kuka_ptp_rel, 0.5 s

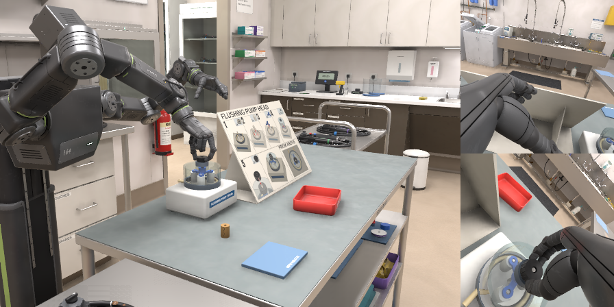R joints 129 11 -122 103 85 -64 100, 523 2 1052, -1 0 -100, 99 -16 -1, 22, tips 8 22 104, 20 57 105, 6 58 104, -8 35 47, -18 35 43. L joints 8 75 28 122 95 -62 59, 455 302 1200, 26 -75 -61, -96 -23 -14, 81, tips 13 10 103, 18 -89 104, 3 -89 105, -11 -90 102, -24 -88 86. Torso joints 702. Base. Camera 898 -1101 1345, -25 94 -24, 97 26 1

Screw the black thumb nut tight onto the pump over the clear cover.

R: PTP_REL {A1 1.04, A2 -13.98, A3 -6.32, A4 -16.10, A5 20.23, A6 -13.96, A7 20.62}
R: GRIP(6.2)
R: SET_thumb({thumb_x 2.4, thumb_y 0.8, thumb_z -1.2})
R: SET_ring({ring_x 0.1, ring_y 0.8, ring_z -1.0})
L: PTP_REL {A1 -0.05, A2 -0.05, A3 -0.06, A4 -0.01, A5 -0.06, A6 0.05, A7 -0.05}
